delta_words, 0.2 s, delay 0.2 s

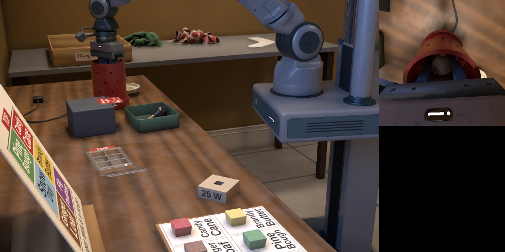R -259 335 1474, 0 100 0, -73 0 68, 38. Camera 421, -1 32 95, 100 2 0

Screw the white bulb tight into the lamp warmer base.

R right 1 down 2 near 1 cw 8 tipright 1 close 4
